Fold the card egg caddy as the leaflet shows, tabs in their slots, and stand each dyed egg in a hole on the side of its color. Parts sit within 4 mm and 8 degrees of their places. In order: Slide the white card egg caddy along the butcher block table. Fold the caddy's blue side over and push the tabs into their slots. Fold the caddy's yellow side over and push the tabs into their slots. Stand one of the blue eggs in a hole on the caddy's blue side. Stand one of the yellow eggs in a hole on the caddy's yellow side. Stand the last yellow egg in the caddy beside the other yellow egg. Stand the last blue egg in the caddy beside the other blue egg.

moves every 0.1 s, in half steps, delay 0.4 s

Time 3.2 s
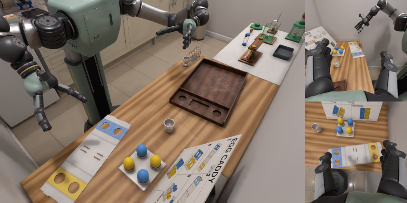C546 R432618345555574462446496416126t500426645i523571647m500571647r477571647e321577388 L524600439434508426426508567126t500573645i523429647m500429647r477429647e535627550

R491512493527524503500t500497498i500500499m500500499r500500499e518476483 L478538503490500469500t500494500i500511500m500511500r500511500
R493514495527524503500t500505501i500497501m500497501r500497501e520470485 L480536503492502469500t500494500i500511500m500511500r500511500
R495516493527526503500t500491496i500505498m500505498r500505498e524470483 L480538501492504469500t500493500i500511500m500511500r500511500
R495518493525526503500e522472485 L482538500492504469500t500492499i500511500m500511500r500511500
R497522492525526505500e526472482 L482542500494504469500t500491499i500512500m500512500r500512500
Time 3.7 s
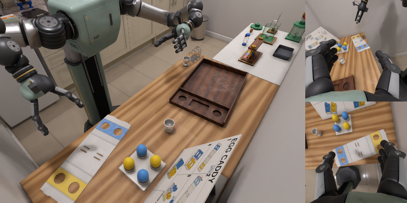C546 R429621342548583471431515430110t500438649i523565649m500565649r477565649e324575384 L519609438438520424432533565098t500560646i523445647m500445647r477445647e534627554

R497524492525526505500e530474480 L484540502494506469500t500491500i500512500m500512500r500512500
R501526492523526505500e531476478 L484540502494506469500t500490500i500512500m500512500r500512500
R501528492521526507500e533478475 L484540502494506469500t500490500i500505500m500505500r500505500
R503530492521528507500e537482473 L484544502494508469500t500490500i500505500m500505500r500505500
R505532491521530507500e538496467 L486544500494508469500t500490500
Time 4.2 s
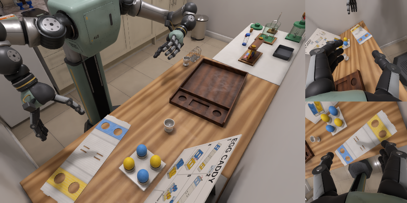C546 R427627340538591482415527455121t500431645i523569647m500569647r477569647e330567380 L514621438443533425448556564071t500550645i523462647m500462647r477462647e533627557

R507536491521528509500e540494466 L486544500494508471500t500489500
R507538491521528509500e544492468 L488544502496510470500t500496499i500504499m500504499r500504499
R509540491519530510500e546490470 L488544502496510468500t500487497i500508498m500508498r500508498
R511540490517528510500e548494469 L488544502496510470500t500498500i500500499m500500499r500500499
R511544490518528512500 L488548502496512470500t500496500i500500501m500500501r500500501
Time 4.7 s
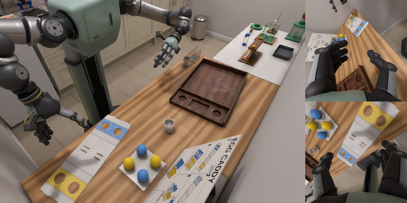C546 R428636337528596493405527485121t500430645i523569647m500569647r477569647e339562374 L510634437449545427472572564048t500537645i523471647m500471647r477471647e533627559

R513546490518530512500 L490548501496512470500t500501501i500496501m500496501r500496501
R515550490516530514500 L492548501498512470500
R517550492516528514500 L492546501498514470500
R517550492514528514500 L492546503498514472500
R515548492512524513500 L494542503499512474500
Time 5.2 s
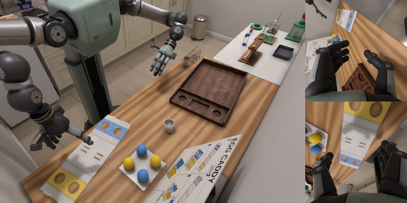C546 R431648334518598505403517517121t500430645i523569647m500569647r477569647e351561365 L507647437456556430501578562037t500529644i523474646m500474646r477474646e533628558

R512534496509516509500 L494530503498508482500
R506520499505510505500 L496518503499506490500
R502508502502506502500
L498500502500500498500
hold
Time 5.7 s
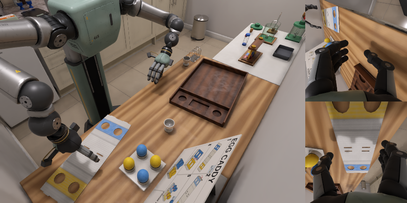C546 R435662331507599515409500542121t500430645i523569647m500569647r477569647e369561357 L506660437464566434528575560040t500530645i523472647m500472647r477472647e532630556

hold
hold
hold
hold
R497494504 L499498506
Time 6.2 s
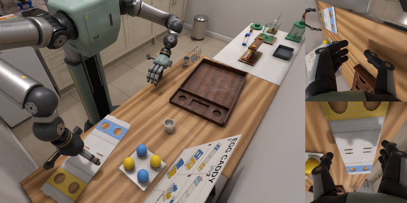C546 R435664331506598517411498545121t500430645i523569647m500569647r477569647e373561356 L505662437465567434532574559040t500530645i523472647m500472647r477472647e532630555

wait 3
L500498502
R498500502
R495516505
R491536505
R490544503
R492542503
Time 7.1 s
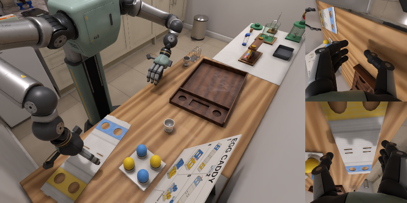C546 R435663331506598517411498545121t500430645i523569647m500569647r477569647e373561356 L505662437465567434532574559040t500530645i523472647m500472647r477472647e532630556

R495532505
R497520504
R499508504
R501504504
R510504517
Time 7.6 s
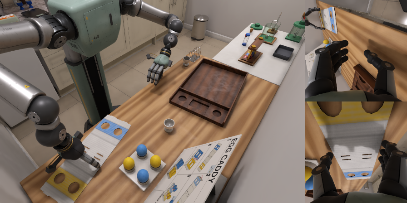C546 R433672331506598517411498545122t500430645i523569647m500569647r477569647e373565355 L505662437465567434532574559040t500530645i523472647m500472647r477472647e532630556

R523502535t500499500
R538502556i500498501
R550504570
R556504575
R557502577t500499500i500497501e538498495
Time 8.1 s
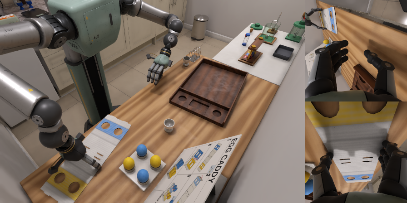C546 R434675332505598517411497545121t500430645i523570646m500569647r477569647e374565354 L505661437465567434532574559040t500530645i523472647m500472647r477472647e532630556

R555504577500502498500i500497502e540500495
R555504577i500497502
R557504577i500496502
R557504577
R557504577i500494502
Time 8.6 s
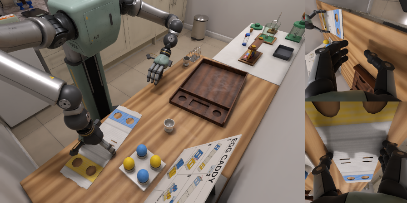C546 R447675349505599516411498545122t500429645i523570646m500569647r477569647e381563354 L505662438465567434532574559040t500530645i523472647m500472647r477472647e532630556

R555504577
R555504577502502498500
R554504575i500494502e566504507
R542506559502500498500
R528506543i500494502
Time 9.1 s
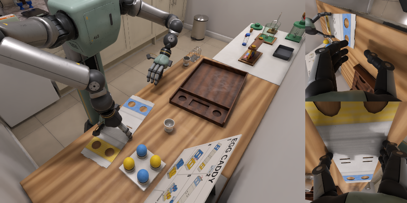C546 R462675368506599515411498546122t500429645i523571646m500569647r477569647e397560354 L505662438465567434532574559040t500530645i523472647m500472647r477472647e532630556

R513504524i500493502
Rt500501501
R498506502
Rt500502501
hold
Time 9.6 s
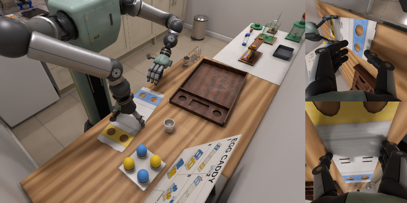C546 R475675384506599515412498547123t500428645i523570646m500569647r477569647e412559357 L506662438465567434532574559040t500530645i523472647m500472647r477472647e532630556

hold
R499510504t500503500i500493502 L498518500
R497512506 L496534499
R497512506 L496536499
R497512504 L498530498
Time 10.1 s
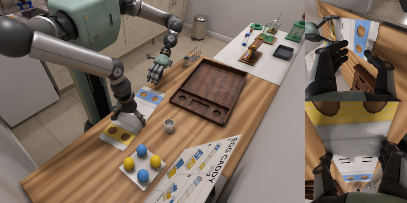C546 R475675385506599516412498547123t500428645i523570646m500569647r477569647e413559357 L505661438465567434532574559040t500530645i523472647m500472647r477472647e532630556

Rt500504501i500492502 L498522500
L498514500
Rt500504502i500492503 L497506496
L495502493
Rt500505502 L492500489
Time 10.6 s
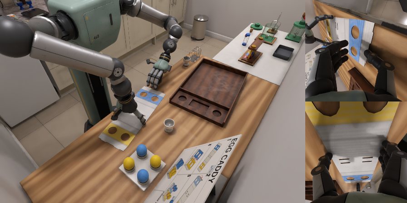C546 R475675385506599516412498547123t500428644i523570646m500569647r477569647e413559357 L505670437465567434531574559040t500530645i523472647m500472647r477472647e530633556

Ri500491503 L490500487t500502501
L490502487
Rt500506502
Ri500491503 Lt500500501
hold
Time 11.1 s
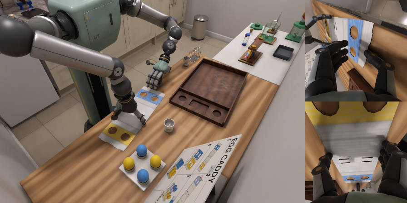C546 R475675386506599515412498547123t500428644i523570646m500569647r477569647e413559357 L505670437465567435532574559040t500530644i523472647m500472647r477472647e530634555

hold
R497514504t500507503 L493496491
R497516504 L493490491
R497516504i500490504 L493480493t500498501
L493470493
L490462489t500494500
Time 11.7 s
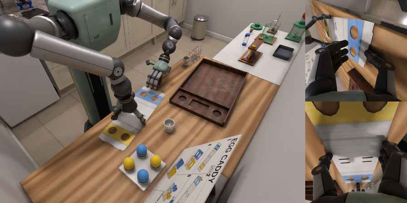C546 R475675386506599515412498547123t500428644i523570646m500569647r477569647e413559357 L505670436466568435532573560041t500531645i523472647m500472647r477472647e530634554

L488456483t500493499
Ri500489504 L482450472t500491499
Ri500488504 L475448461t500490498
Ri500488503 L467450448t500488498
L461458437t500487498
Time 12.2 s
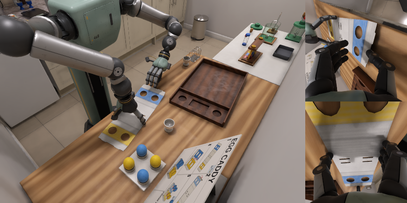C546 R476675385506599515412498547122t500429645i523571646m500569647r477569647e413559357 L504664435465568435532573560046t500535646i523472647m500472647r477472647e532632553

R497518504t500507502i500488503 L456478427t500490499
L456496427
L461508435500500500500t500504502
L469514450504500497500t500509503e496496438
Rt500507501i500487504 L488514483513500494500t500512504e508466457
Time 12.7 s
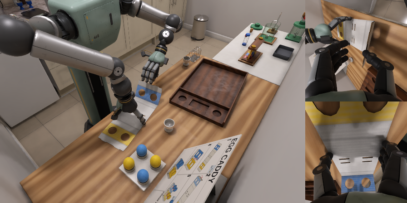C546 R475675385506599515412498547123t500429645i523570646m500569647r477569647e413559357 L498650424465568435532574560033t500523643i523472647m500472647r477472647e536628539

L507510519523500489500t500515504e521432475
Ri500486504 L520510542530500484500t500519505e526408482
Rt500507502 L522516547534500481500t500522506e521402479
L522522547536500481500t500526506e512406472
Ri500486504 L522528543536500481500t500530506e504412467
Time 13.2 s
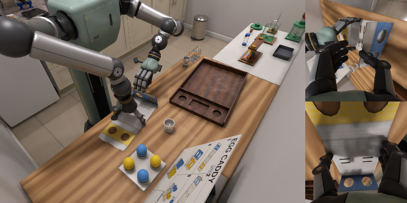C546 R475675385506599515412498547122t500429645i523570646m500569647r477569647e413559357 L492651412467572439534569564026t500515641i523472647m500472647r477472647e537625521

Ri500486504 L519534540536500481500t500532506e497416466
L517540536534500481500t500529505e491424461
Rt500508503i500485504 L517536534532500484500e487432461
L519528534528500484500t500494500e485444464
L514526528520500487500t500485499e486464470
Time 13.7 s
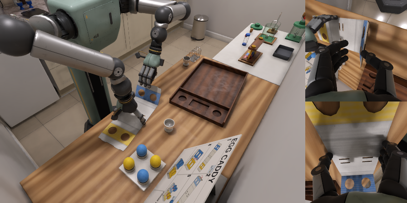C546 R475675386505599515412498547123t500429644i523570646m500569647r477569647e414558357 L498653425481592465544540581038t500528644i523472647m500472647r477472647e542598515

L511518519513498492500t500484498e489476479
Ri500485505 L505510509t500489498
L501502504502500498500
Ri500484505
hold
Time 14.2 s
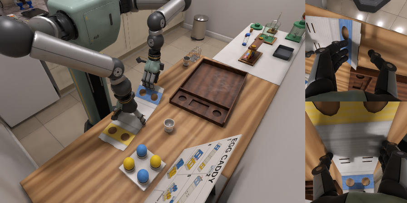C546 R475675385506599515412498547122t500429645i523570646m500569647r477569647e413559357 L502662433494599489547513587048t500538646i523472647m500472647r477472647e538582505

Rt500507503
hold
Ri500483504
hold
L500502500
hold
Rt500508502
L500500500
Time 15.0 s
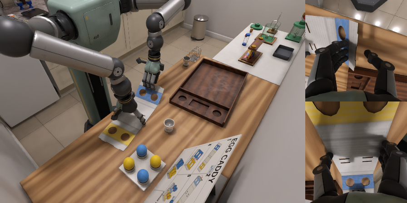C546 R475675385506599515412498547122t500429645i523569647m500569647r477569647e413558357 L503663434495599491547510588040t500530645i523472647m500472647r477472647e538581504

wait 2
L500524498502500500500e497494492
Ri500483504 L499546494506500499500e486482474
L494546487511500494500e473478447
Rt500508502 L489534481517500490500e455474423
L489520481522500487500e442466413
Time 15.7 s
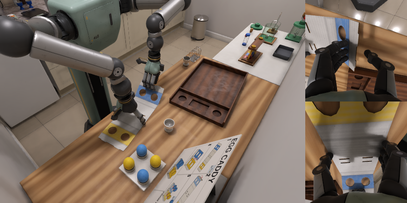C546 R475675385506599515412498547122t500429645i523569646m500569647r477569647e413558357 L503664433495599491547510588040t500530645i523472647m500472647r477472647e538581504

L490512483524500487500e434464414
L490506483526500484500t500493499i500502500m500498502r500502500e424468413
L489502479526500484500t500484497i500506499m500500502r500506499e414472413
L486500474517500490500t500476494i500510498m500502501r500510498e424478431
L484500470t500475493i500508498m500502500r500509498e446480459
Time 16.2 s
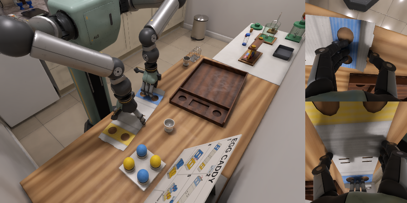C546 R475675386506599515412498547123t500429645i523569646m500569647r477569647e413559357 L501672430503600506547493588041t500536646i523472647m500477644r477472647e529574489

L485500476492500503500t500482495i500505499m500504499
L487500481481500511500t500503502i500492502m500493502r500493502
L490500483472502516500t500508502i500490502m500490502r500490502
Rt500509503 L492502489470502518500t500509503
Ri500482505 L495504495470500518500t500505500
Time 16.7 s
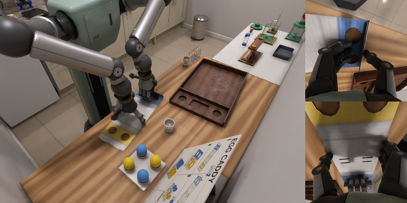C546 R475675385506599515412498547122t500429645i523569646m500569647r477569647e414558357 L499672425511597521546476586026t500524643i523482645m500481645r477481645e511566471

L497508496472500516500t500502500
L498510500478500513500
L498510500483500510500t500498500
Lt500497501
L496514499495500505500t500496501
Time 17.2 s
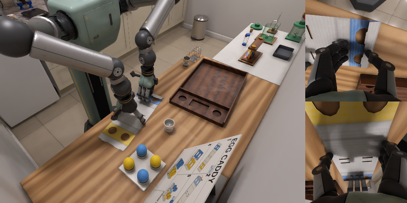C546 R475675385506599515412498547122t500429645i523569646m500569647r477569647e413559357 L497673421498600496548504588043t500533645i523473646m500472646r477472647e523567483

Lt500495501
Lt500494501
L496516499t500493500
Ri500482504 L496518499493500505500t500492500
L496518497t500492500
L495520495493502505500t500491500
Rt500510502i500483504
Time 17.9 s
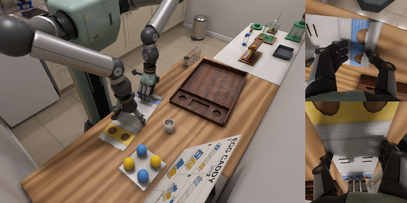C546 R475675386505599515412498547122t500429645i523569647m500569647r477569647e414559357 L497672421494599488547513587044t500534645i523472646m500472646r477472647e529569491

Lt500490500
hold
Lt500489500
Rt500509503 L495516495493500505500
L496504497487500508500t500489500e518506528
L496490501479500511500t500489499
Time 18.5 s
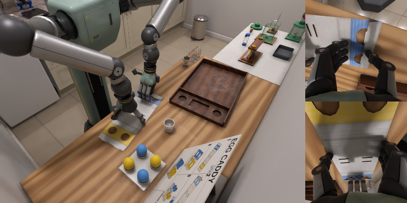C546 R475675386505599515412498547122t500430645i523569647m500569647r477569647e414559357 L497672422493599488547514587043t500532645i523472646m500472646r477472647e529569491

L504474512472500516500t500490499
L511464525468502518500t500495499
L519468534466502519500t500498500
L519482538466500519500t500501500
Rt500508502 L517502536468500520500t500505500
L516518530468500518500t500507500
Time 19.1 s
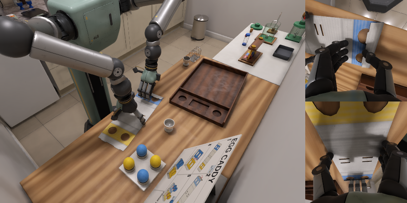C546 R475675385506599516412498547121t500430645i523569646m500569647r477569647e413558357 L497669422487596477546527585034t500523645i523472646m500472646r477472647e534570501

Rt500507502 L508528511470500516500t500507500
L492532489476500513500e505556536
Rt500507503 L476522459485500508500e503532479
L465506436493500505500
L463502436
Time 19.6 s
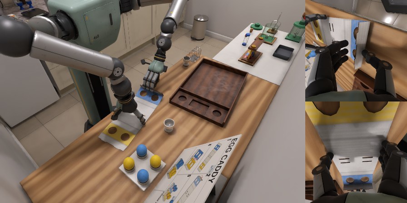C546 R475675386506599515412498547121t500430645i523569646m500569647r477569647e413558357 L502666430472581449539558572035t500525645i523472646m500472646r477472647e543582534

Rt500507502 L471500449
L479492464504500497500t500502501
Rt500506502 L482484472511500494500
L482478470519500489500
Ri500482505 L484476474522500487500t500496500
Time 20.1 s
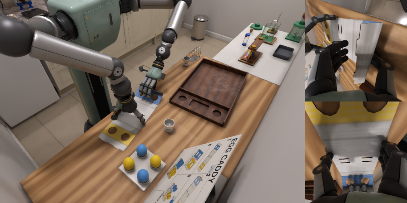C546 R475675386506599515412498547121t500430645i523569646m500569647r477569647e413558357 L496671419467572439534569563039t500528644i523472646m500472646r477472647e544591529

L496476497515500490500t500492499e488454467
L511472525t500490499e501468520
L529458555494500503500t500489499e515484581
Rt500506501 L540448571485500508500t500491499e516494619
L545466581481500511500e513514644
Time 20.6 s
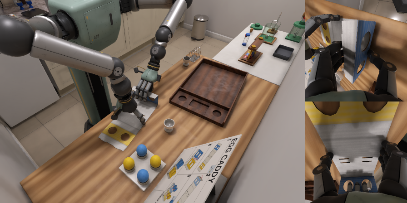C546 R475675386506599515412498547122t500430645i523569646m500569647r477569647e413558357 L492667413473582450539557572048t500538646i523472646m500472646r477472647e541582513

Ri500482504 L545494583481500513500t500498499e503534643
Rt500505502 L540528569483500510500t500502500
L529552551487502508500t500503500
L513550524t500503500
Rt500506502i500483504 L503536508498500502500
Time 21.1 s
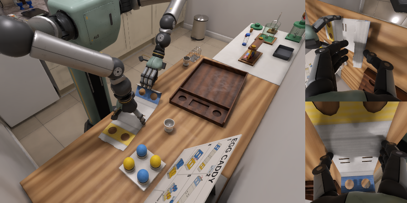C546 R475675386506599515412498547122t500430645i523569647m500569647r477569647e413558357 L500657427471577444537563568037t500527645i523472646m500472646r477472647e543579535

L500520500
Ri500484504
Rt500506502 L500500500
hold
hold
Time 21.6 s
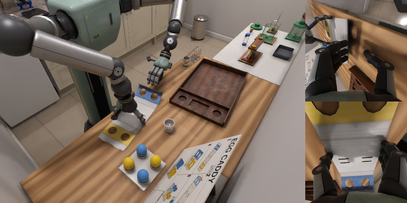C546 R475675386505599515412497547122t500429645i523568647m500569647r477569647e414558357 L506667439466570437533572561039t500529645i523472646m500472646r477472647e541590554

hold
Ri500484504
hold
L500500498
hold
Ri500485504
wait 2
L500502500507500495500
Rt500506502 L500506502515500490500
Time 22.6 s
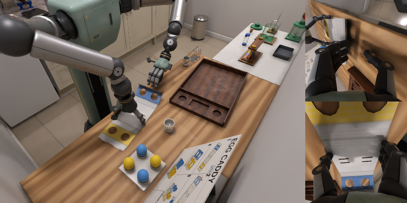C546 R475675386505599515412498547122t500429645i523569647m500569647r477569647e414558357 L506668438466570437533572561039t500529645i523472646m500472646r477472647e542590554

L500508500522500487500
L498510500526498486500e506458437
L500510500526498484500e503458433
L500512502528500484500
L500510502524500487500
L498508498519500489500
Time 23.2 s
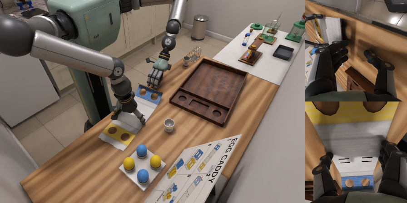C546 R475675386505599515412498547122t500429645i523569647m500569647r477569647e414558357 L506669439471579446538561570040t500529645i523472646m500472646r477472647e543587547

L487502480502500500500
L476500457487500508500t500502501
L469498446476500513500
Ri500485503 L466502440474500516500e503538494
L473492449472500516500e504536512
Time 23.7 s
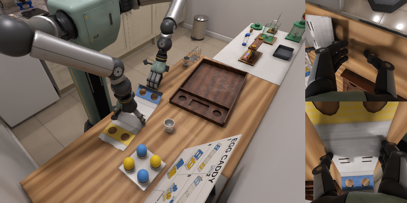C546 R475675386506599515412498547122t500429645i523569647m500569647r477569647e414558357 L506672438481591464543541580039t500528644i523472646m500472646r477472647e543578531

L477486461470500516500
Ri500485504 L476480459476500513500m500499501
L471482449485500508500
L471492445500500498500m500496501
L473504451515498490500
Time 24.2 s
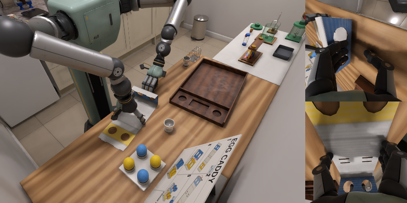C546 R475675386506599516412498547122t500430645i523569646m500569647r477569647e413559357 L498670424470577444536564568039t500529645i523473646m500472646r477472647e544586530

L479508464524500487500m500495501
L487508476528500486500m500496501e476454408
L492504483522498487500i500498501e474458425
Ri500485505 L492502485517500490500m500501500
L494502487513500492500
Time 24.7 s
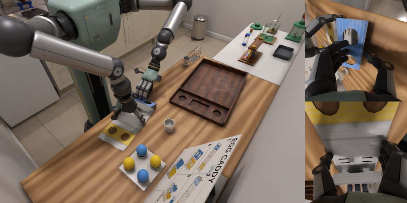C546 R475675386506599515412498547122t500430645i523569646m500569647r477569647e413559357 L492668412470576443536565567039t500530645i523473646m500473646r477472647e543589521

Rt500505501 L494502489509500495500t500499499i500499500
L497502494
Lt500497500
L500502500t500497500i500501500
Lm500501499
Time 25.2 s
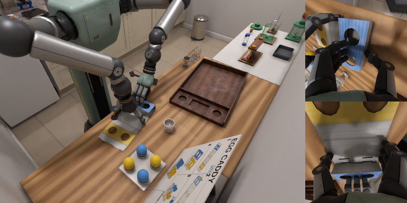C546 R475675386506599515412498547122t500430645i523569647m500569647r477569647e413559357 L489669408477588457541548577042t500531645i523471647m500471647r477472647e537580502

Lt500497500m500502499
Rt500504502 Lt500496500
Lm500500501
Lm500500501
Ri500485504
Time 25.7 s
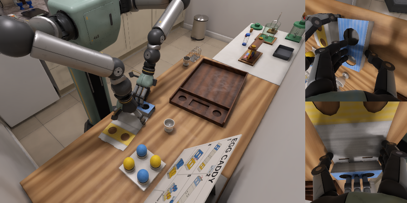C546 R475675386505599516412497547122t500430645i523569647m500569647r477569647e413559357 L489669407478588458542547578041t500531645i523471647m500472647r477472647e536579500

hold
hold
L502500502t500497499m500500499
Ri500485503 L503500504
L503500504m500501499
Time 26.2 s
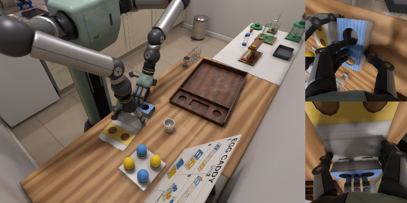C546 R475675386505599515412497547122t500429645i523569647m500569647r477569647e413559357 L489669407478588459542547578040t500530645i523472647m500472647r477472647e536579500

L503500506
L503500506t500499500
L503500506i500502499
Lt500501500
Lt500502500
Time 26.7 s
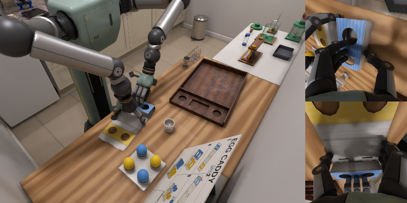C546 R475675386506599516412498547122t500429645i523569646m500569647r477569647e413559357 L489669407478588458542547578038t500528645i523471647m500472646r477472647e536579500

Ri500486504 Lm500500501
hold
hold
hold
L500502502i500500501
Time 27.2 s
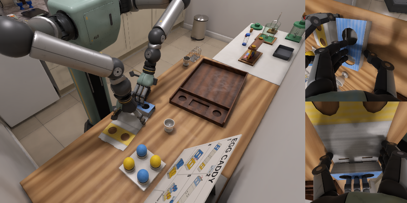C546 R475675386506599516412498547122t500429645i523569646m500569647r477569647e413559357 L490669408478588458541547578039t500529645i523472646m500472646r477472647e536579501

Ri500486505 L503502504
hold
L503502504
hold
Lm500502499
